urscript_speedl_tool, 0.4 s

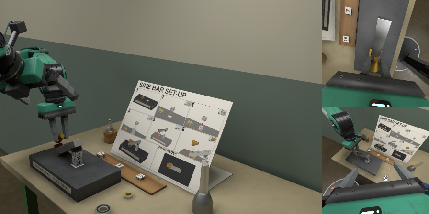R -269 195 709, 28 63 72, 96 -23 -17, 110. L -329 407 957, 9 99 -9, -69 -1 -73, 26. Base. Camera 1343, 1 30 96, 100 -2 0

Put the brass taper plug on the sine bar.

speedl(in_tool([0.000, 0.000, 0.000, 0.00, 0.00, 0.00]), a=5) # right
rq_move(0) # right
speedl(in_tool([-0.001, 0.000, 0.018, 0.03, 0.00, 0.00]), a=5) # left
rq_move(221) # left
set_base([0.000, 0.000, 0.000])
